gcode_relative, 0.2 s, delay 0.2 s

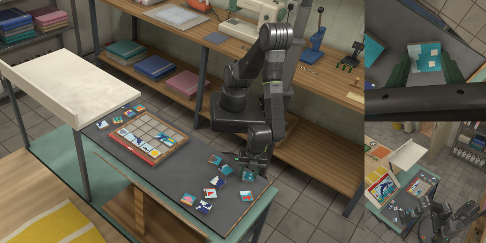R 34 465 30, 0 0 -100, -100 5 0, 47. Base. Camera 359 1421 1081, -2 -77 -63, -100 -2 6

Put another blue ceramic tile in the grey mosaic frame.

G91 G1 X0.7 Y-0.4 Z16.7 A0.0 B0.0 C0.0 S37.4
